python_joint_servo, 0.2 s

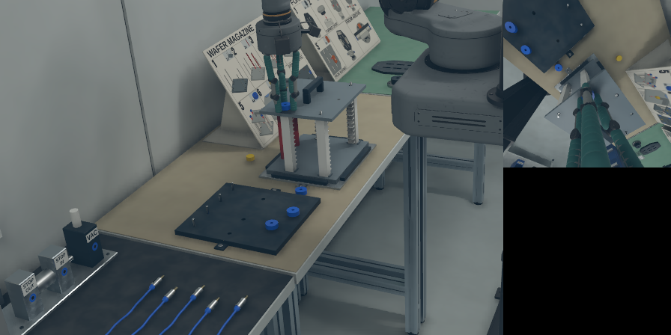R joints 32 -33 31 126 -7 26 -98, 495 -82 180, 0 -1 -100, 100 4 0, 25. Torso joints 935. Base. Camera -254 1369 841, 46 -77 -45, -88 -46 -10
arm.servo_j([0.565, -0.577, 0.548, 2.198, -0.130, 0.457, -1.705])
arm.gripper.move(0.025)
torso.move(0.935)
base.move(0.000, 0.000, 0.000)

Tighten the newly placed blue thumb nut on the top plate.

arm.servo_j([0.506, -0.492, 0.539, 2.221, -0.125, 0.445, -1.215])
arm.gripper.move(0.016)
